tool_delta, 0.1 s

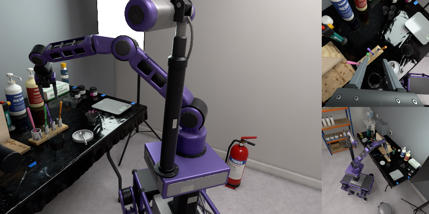R -500 459 1005, -14 91 39, 94 0 34, 44. Camera 1444, 3 43 90, 100 -7 0

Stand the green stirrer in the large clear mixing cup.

R514474506501501500500
